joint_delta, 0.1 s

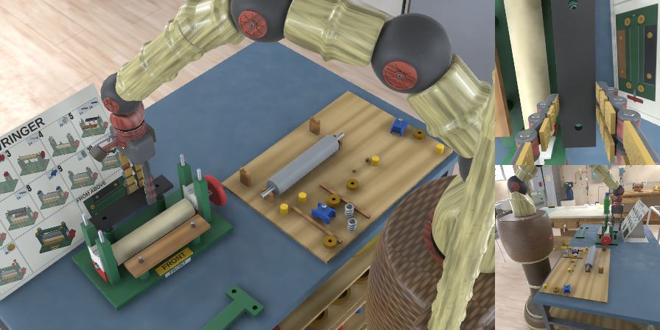R joints -20 46 27 63 0 44 114, 695 247 973, 0 0 -100, 100 -6 0, 43. Torso joints 413. Base. Camera -245 782 2110, 52 -47 -71, -70 -71 -4

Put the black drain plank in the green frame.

R502503500499500498496491 B500500500
